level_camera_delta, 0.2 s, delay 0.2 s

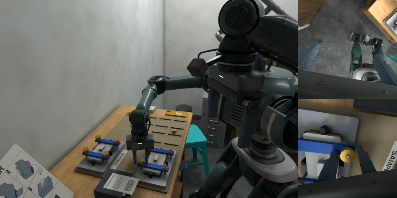R -51 575 687, 0 100 -1, -100 0 -5, 37. L 155 214 360, 0 100 0, -18 0 98, 110. Base. Camera 649, -1 39 92, 100 3 0

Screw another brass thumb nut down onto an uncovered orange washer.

R500488505501492500500 L500500500 B500500500
